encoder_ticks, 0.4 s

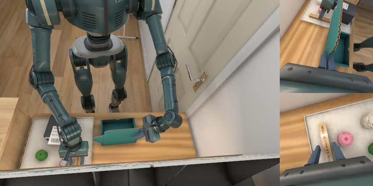R joints 30 17 -24 74 15 -79 33, 574 -252 39, 33 -10 -94, -27 -96 1, 40. L joints 55 7 -41 46 75 -84 -83, 565 25 129, -14 -62 -77, -97 22 0, 2. Torso joints 494. Base. Camera 763 -159 875, -46 32 -83, 36 92 16
2389,2241,1774,2889,2214,1146,2425,40,2670,2131,1586,2567,2903,1088,1105,2,494,0,0,2048

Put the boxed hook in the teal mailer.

2417,2226,1773,2805,2228,1176,2398,40,2670,2131,1585,2568,2903,1089,1105,0,494,0,0,2048
